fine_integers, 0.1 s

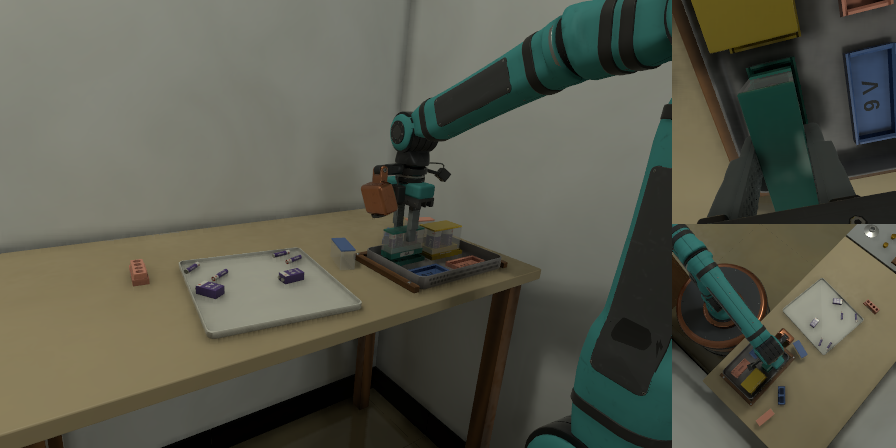R 554 39 71, 0 -1 -100, -98 -21 0, 32. Camera -243 541 367, 88 -37 -29, -37 -93 6
55417,3897,7117,24407,-19727,94,3201

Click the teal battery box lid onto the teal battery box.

55463,3934,6132,24408,-19723,90,2093
